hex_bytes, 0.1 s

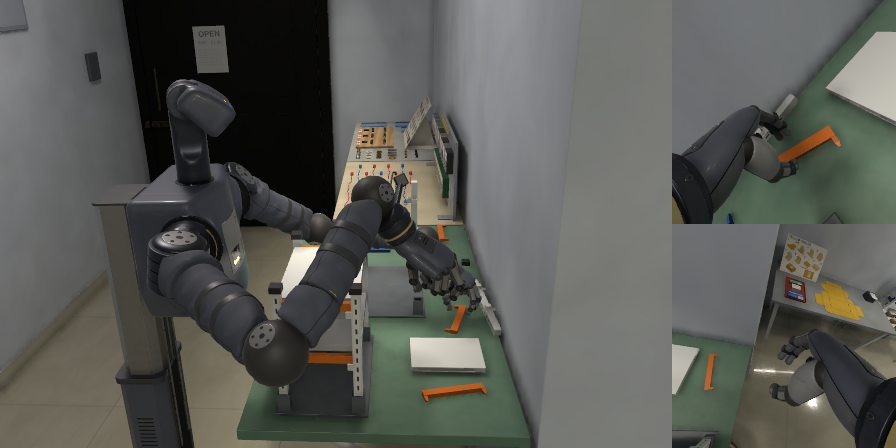R 157 517 995, 3 96 28, 93 8 -37, 40, tips 15 20 125, 24 74 125, 6 75 125, -10 40 67, -22 39 59. L 320 859 1534, 0 100 0, -93 0 36, 39, tips 15 -20 124, 24 -74 126, 6 -74 126, -10 -40 66, -21 -39 59. Base. Camera 903, -1 36 93, 100 4 0

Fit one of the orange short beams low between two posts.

80080080080080080097480080080080080080080080080080080080080080080080680883880080080097C800800800800800800800800800800800800800800800800800800
